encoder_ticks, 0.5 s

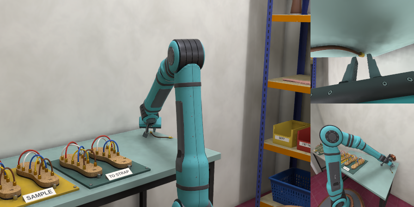R joints 20 5 124 -89 16 102, 714 -306 24, 60 -51 -62, 65 76 0, 24. Camera -980 1003 627, 77 -61 -21, -62 -79 1
2279,2108,3461,1034,2227,3206,24

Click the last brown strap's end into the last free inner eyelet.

2280,2111,3465,1007,2223,3235,24
